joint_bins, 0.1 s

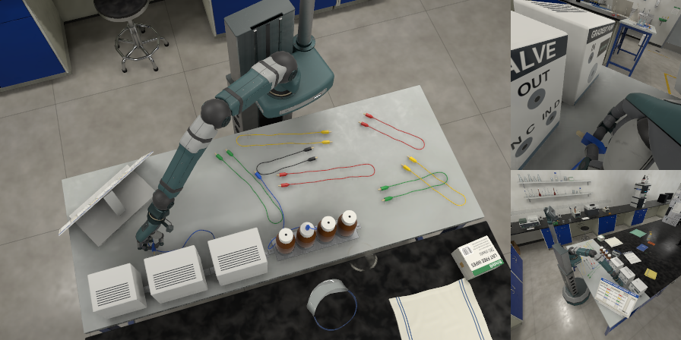R joints 71 68 64 11 40, 335 -698 38, 40 1 -91, -21 -97 -10, 2, tips 20 34 106, 18 58 107, 7 46 62. Torso joints 661. Base. Camera 1017 -587 1943, -37 18 -91, 49 87 -3

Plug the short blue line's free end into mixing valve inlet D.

126 131 121 131 133 0 127 125 130 127 130 130 128 128 128 128 128 128 128
